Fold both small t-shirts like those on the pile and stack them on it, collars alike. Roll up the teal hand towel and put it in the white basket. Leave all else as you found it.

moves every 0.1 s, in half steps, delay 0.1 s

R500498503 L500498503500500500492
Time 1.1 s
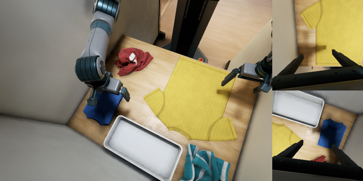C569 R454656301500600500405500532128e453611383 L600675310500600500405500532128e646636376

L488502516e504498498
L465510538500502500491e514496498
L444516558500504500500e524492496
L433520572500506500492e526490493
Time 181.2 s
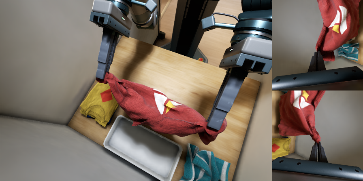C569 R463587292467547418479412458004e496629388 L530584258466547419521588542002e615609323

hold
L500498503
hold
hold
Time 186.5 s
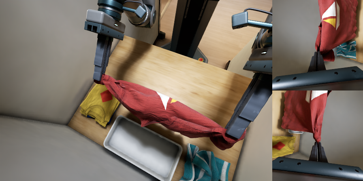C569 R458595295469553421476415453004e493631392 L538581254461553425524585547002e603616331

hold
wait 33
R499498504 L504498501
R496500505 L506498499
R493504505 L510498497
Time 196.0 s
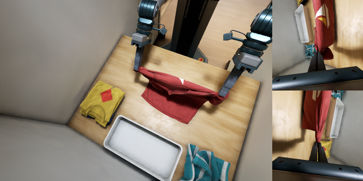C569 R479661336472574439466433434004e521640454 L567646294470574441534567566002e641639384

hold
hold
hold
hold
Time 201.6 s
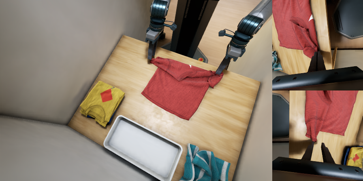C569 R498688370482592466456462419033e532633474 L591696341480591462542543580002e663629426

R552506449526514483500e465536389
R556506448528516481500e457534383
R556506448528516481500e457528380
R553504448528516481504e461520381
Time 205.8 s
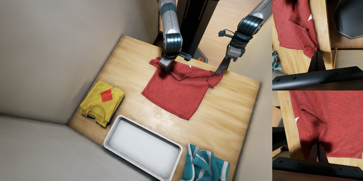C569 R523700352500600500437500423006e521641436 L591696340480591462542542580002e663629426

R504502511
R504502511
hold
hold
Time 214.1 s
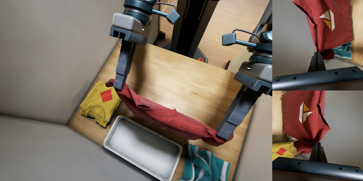C569 R475591286466557426474418449002e487624381 L538595254462557427526582551002e605622339

hold
hold
hold
hold
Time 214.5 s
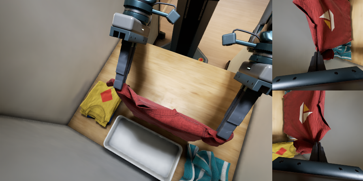C569 R475591286466557426474418449002e487624381 L538595254462557427526582551002e605622339

hold
hold
hold
hold
hold
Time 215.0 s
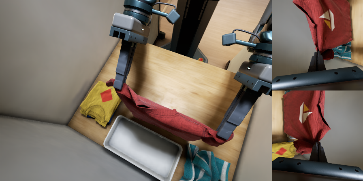C569 R475591286466557426474418449002e487624381 L538595254462557427526582551002e605622339

hold
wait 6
R500498503499500502500
R500496503496500502500 L502496501497500500500
R499496502491500505500 L502496501496500502500
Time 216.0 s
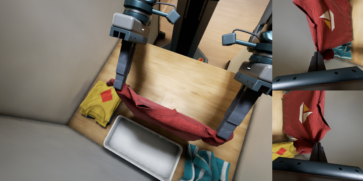C569 R475591286466557425474418449002e487624381 L538595254462557427526582551002e605622339

R496496502485500506500 L503496500495500503500
R496496502480500510500e498524542 L503496500493500502500
R496496502479498511500 L504494498492500504500
R498494503475498513500 L502494497492500504500
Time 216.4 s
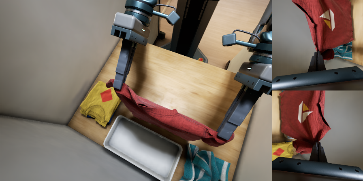C569 R474591286464553423476415453002e487626385 L539595253462556426525583550002e605622339

R496494502475498513500 L502494497492500504500
R496494502475500513500 L502496497492500504500
R496494502475500513500 L504494498491500505500
R496496502477502513500 L504496498492500504500
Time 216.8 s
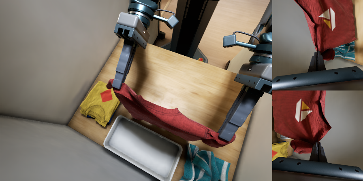C569 R474591286462539416482408465002e485631393 L539594252461552424524586546002e607623341

R496494502479502511500 L504494498492500504500
R496496502483502509500 L504496498
R499496502488500506500 L503496500496500502500
R500496503492500504500
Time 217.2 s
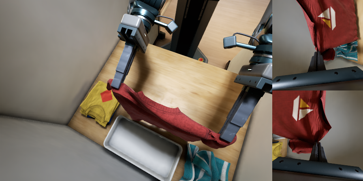C569 R473590286459528413487404476002e485634400 L539594252460548422522588543002e609625342

L502498501
hold
R500498503
hold
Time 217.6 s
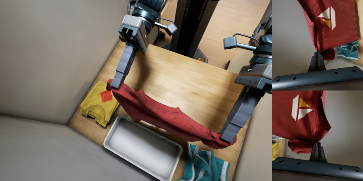C569 R473590286459524412489403479002e485634402 L540594252459547422522588542002e609625343

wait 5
R499502502 L502502501
R500508500 L500508500
R498518499 L498518499
R497526498 L497526498
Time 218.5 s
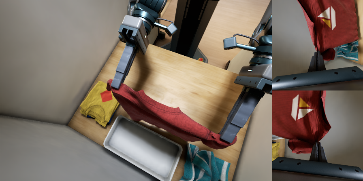C569 R473591286459524412489403479002e485634403 L540594251459547422522588542002e609625343

R497534498 L498534496
R498538499 L498538499
R500542503500500500500 L502540504
R504542508 L504542508
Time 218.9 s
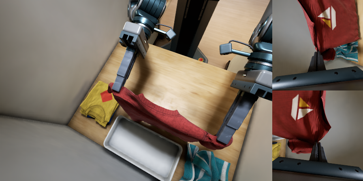C569 R472595285459524412489403479002e485636406 L539599251459547422522588542002e611627345

R509546517503500500500 L509544517
R513548525504500498500 L513548525501500498500
R517552536507500498500 L518552535504500498500e520524546
R521554544508500496500 L522556543
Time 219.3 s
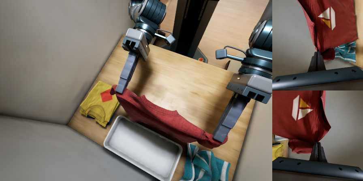C569 R473603286459525412488403477002e486637411 L540606252459547422522588542002e614630350

R525560553511502496500 L526560551505498497500
R528564558512502494500 L531562557505498497500
R533566564512502494500 L533564564507498495500
R535566568513502493500 L537566567508500496500
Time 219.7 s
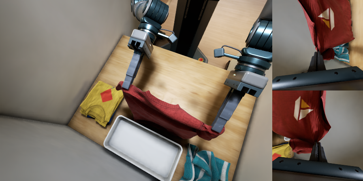C569 R477612293459530414486405473002e489640420 L543615259460550423523587545002e617634358

R539568574515502494500 L537568572508500496500
R539570576516502492500 L538568575509500495500e543522575
R540570579516502492500 L538570578509500495500e544520577
R540572579516502492500 L540570579509500495500e542516579
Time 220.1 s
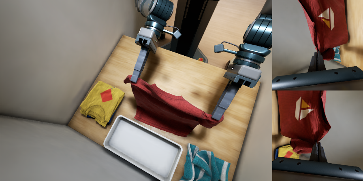C569 R482622304460538417483408466002e494642430 L549626269462554425525584548002e624637369

R540570579516502492500 L541570578509500495500e547514580
R540570579515504494500 L541568578509500495500e547510580
R539570576515504494500 L539568576509500495500e545506579
R539568576515502494500 L539566574509500495500e545504576
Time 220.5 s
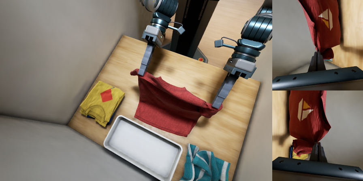C569 R487632314461545420479411460002e499642442 L554635280463558428527581552002e631640382

R536566571515502494500 L536564571508500496500e542502573
R534564570515502494500 L534562567508500496500e540498569
R532564566513502493500 L532562563508500496500e538496565
R533564564513500493500 L530562562508500496500e536494564
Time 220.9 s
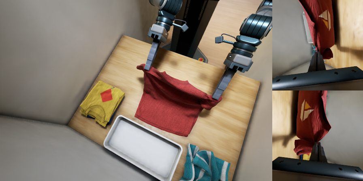C569 R494644327461553425476415452002e504642453 L560647292464563431529578556002e638640393

R532566566513500493500 L532564563509500495500e536492564
R533568569513500493500 L533566564509500495500
R536572571513500493500 L534568567509500495500
R536574574515500494500 L535568568509500495500
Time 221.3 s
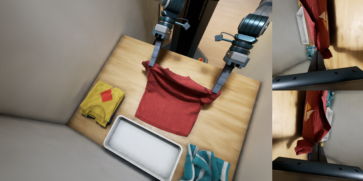C569 R499654336463560429472420447002e507640463 L565657301466567434530575559002e644639403

R539576574515500494500 L536570571509500495500
R538576575516500492500 L536570571511500493500
R538576575515500491500 L536570571511500493500
R538574575515500491500 L536570571511500493500e529480563
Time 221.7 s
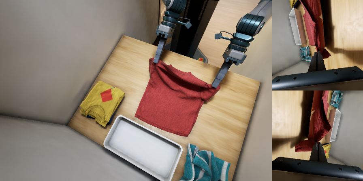C569 R505665347465566434470425441002e509637473 L570667311468571437532571563002e650637413

R536574574513500493500 L535568568511500496500e528480562
R535572573513500493500 L534568567509500495500e524478560
R534570570513500493500 L533564564509500495500e525478553
R534568567513500493500 L530562562509500495500
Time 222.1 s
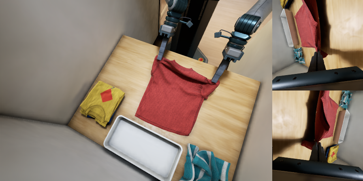C569 R510677358468572438467431436002e511633482 L576678322469575441534566566002e655634423

R532562560512500494500 L528558558509500495500
R528558558512500494500 L526554554508500496500
R525552553511500496500 L526548548508500496500
R524548547509500495500 L524544544
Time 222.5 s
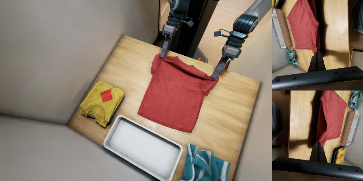C569 R515687368471577443465436432002e513630488 L580687331471578444536563569002e658630429

R520540539508500496500 L520536536505500497500
R517534534508500496500 L517530531505500497500
R512524524 L511522521
R508516516 L508516516
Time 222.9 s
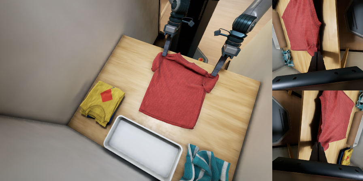C569 R518693374472580446464439429002e514628491 L583693336472580447537560571002e660628433

R504510511
L501504506
hold
hold
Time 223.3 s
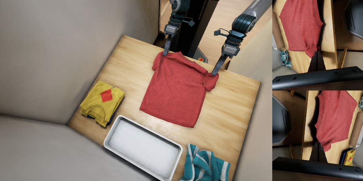C569 R520696376473581448463441428002e514628492 L585696339473581448537559572002e661628434

hold
L500500500
hold
R498500499 L500500497
R497500498 L500502497
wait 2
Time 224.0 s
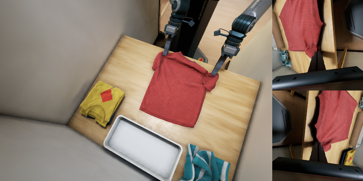C569 R520696376473581448463441428002e514628492 L585696339473581448537559572002e661628434

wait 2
R500500500503500500500 L500500503503498500500
R500500500504498498500 L503500505504498498500
R500502500507496498500 L504500511507496498500
R500502503510496497500 L508502516510496497500
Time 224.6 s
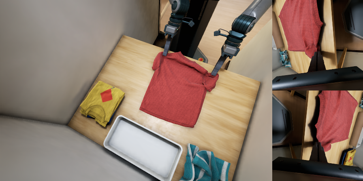C569 R519696376473581448463442428002e514628491 L585696339473581448537558572002e661628434

R500504503512496497500 L510504520512494497500
R500506503515494497500 L511504521515494497500
R500506503515494497500 L511504521515494497500
R500504503515494497500 L511504521514494495500
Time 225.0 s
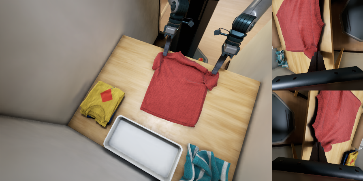C569 R520696377475584452464446424002e513629489 L586697342475584452536554576002e660628434

R500502503512496497500 L509504517511496496500
R500502503510496497500 L507504513510496497500
L504502508
L502500504
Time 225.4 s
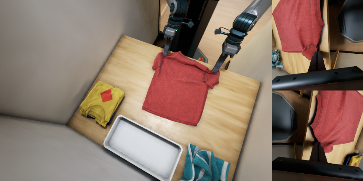C569 R520697377478588457465452419002e511631487 L587697344478588457535548581002e660628434

hold
hold
hold
R498500499500500500510 L500498500500500500510
R497498495 L498498496e493504502
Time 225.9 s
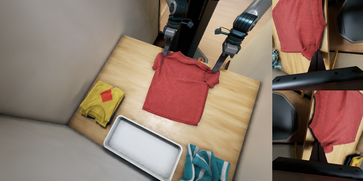C569 R520697377479588458466453418002e511631486 L588698345478588458534547582002e660628434

R495496491500500500519 L496496492500500500513
R494492488 L494494488
R494490488 L493490487
R496486492503500500500 L496484492501500498500
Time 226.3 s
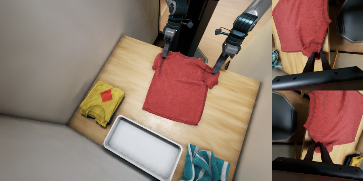C569 R519697376479588458466453418024e511632485 L587697344478588458534547582024e659629434

R500480500505500497500 L498478499505500497500
R502472507509500495500 L502472507509500495500
R506466512513500493500 L504466511513500493500
R508460516517500491500 L506460515517500491500
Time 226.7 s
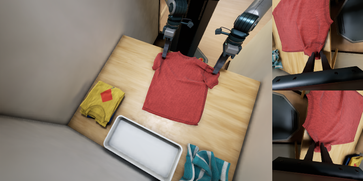C569 R519695375479589460466455418024e511632484 L587695343479589459534546582024e658630432

R509458517520500490500 L509458517521500489500
R508458516521500489500 L509458517521500489500
R508462516520500490500 L509462517521500489500
R507468513517500491500 L506468515517500491500
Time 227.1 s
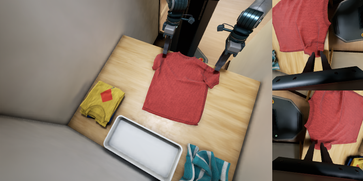C569 R520688378484594469464465414024e512634481 L588688345484594469537535586024e657631428

R506476512513500493500 L504476511513500493500
L502484507
hold
hold
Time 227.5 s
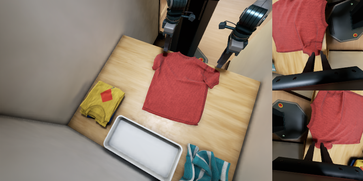C569 R521684379488596476462474411024e514635477 L589684347488596477538526589024e655633423

hold
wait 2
L498502496500496500500
L494508488502492501500
L490514477503486502500e480510480
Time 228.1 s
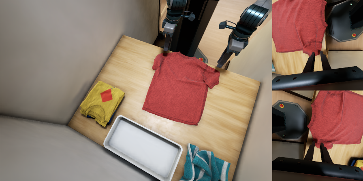C569 R521684379488597477462474411024e514635477 L589684347488597477538526589024e655634423

L487520465504478501500e476516463
L483524451506472502500e469520448
L478528440508464503500e461522436
L474530426509458505500e454524423
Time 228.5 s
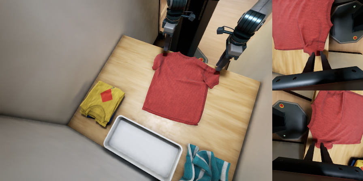C569 R521684380488597477462474411024e514635477 L588687343490597478529524593024e651636419

L467530416510452503500e445522411
L463530408512446504500e439522399
L458526398512442504500e433518391
L455520391512438504500e429512383
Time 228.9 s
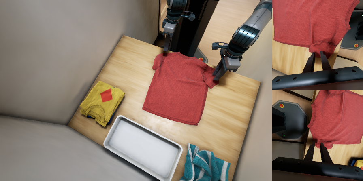C569 R521684379488597477462474411024e514635477 L584691333492598481509520598024e644639406

L452512386512434504500e425506378
L449504384512432504500e422498373
L447496382512432504500e423490371
L446486384512432504500e423482371
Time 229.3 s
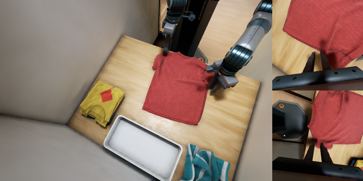C569 R521684379488597477462474411024e514635477 L577695314496599486472512595024e633641388

L445478388512432504500e423472374
L447470392510434503500e425466378
R500498503 L448464401510436503500e428460385
L450460408509440502500e434458393
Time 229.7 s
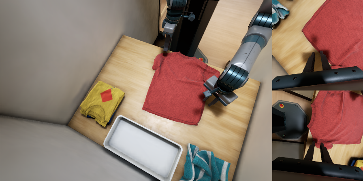C569 R521684379488597477462474411024e514635477 L568693296498600492440505580024e621637368

L454456416509446502500e440454402
L457456428507452501500e445454411
L462456438507456501500e451456423
L469460448506462499500e459460435
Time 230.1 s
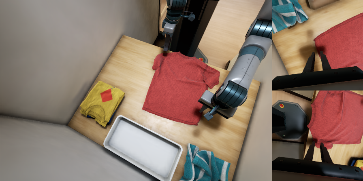C569 R521684379488597477462474411024e514635477 L561687282499600497419501559024e611631353

L474464459506470499500e465466447
L481472470503478500500e472472461
L488480480503484500500e483480474
L493486489
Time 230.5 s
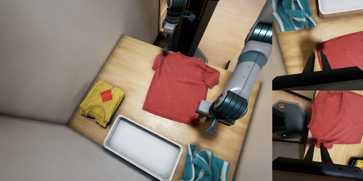C569 R521684379488597477462474411024e514635477 L557682275500600500410500543024e605625344

hold
hold
hold
hold
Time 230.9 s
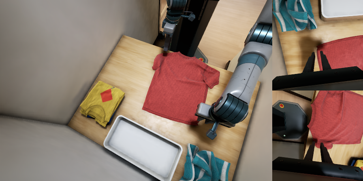C569 R521684379488597477462474411024e514635477 L556680273500600501408500539024e604624342

hold
hold
hold
L502496504
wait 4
R507500498 L502500501
R513502493500500497497e516502490 L502502501500500500503
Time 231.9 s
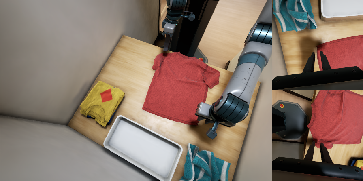C569 R521684379488597477462474411024e514635477 L556680274500600500408500539024e604624342

R525504484501502493500 L499508502
R537506476499502489500 L499512502
R553510465500502484500 L499518502
R563512458499500482496 L500520503498500499504
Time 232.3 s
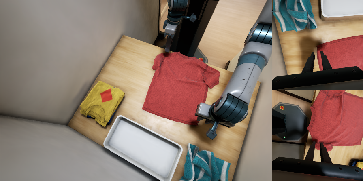C569 R524685377491597477461475411021e517635475 L556681274500600501408500539027e604624342

R575514450499500479500 L500524503
R580516446498500476497 L500528503
R587518444498500473500 L500530503
R590520441498500473497 L499532502499500502505
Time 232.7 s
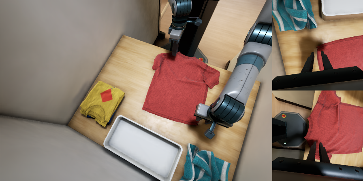C569 R533687371499597477459479411014e522637469 L556684274501600500408500539031e604624343

R590520441498500473500e541504448 L500534503
R588522442498500473500e535504446 L499534502
R584522444498500473500e508510445 L500534503
R581522449498500476500e492512445 L499532502500500500504
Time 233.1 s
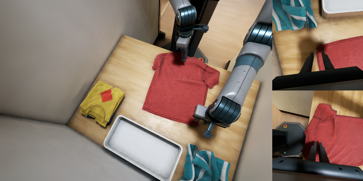C569 R548690361514596476456485412011e527638461 L556690274500600500408500539036e604625344

R569520455499500479500 L498530503
R558520462499500482503 L498528503
R545520472498498486500 L498524503
R533518480499498489495 L500522503
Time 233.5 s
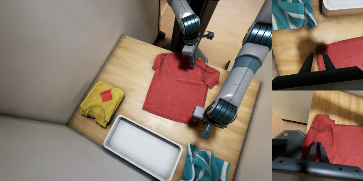C569 R559694354525594476454490412013e527639453 L556695274500600500408500539040e603625344

R520518490 L500518503
R511518496 L500516503
R503520500 L499514502
R500518500 L499512502
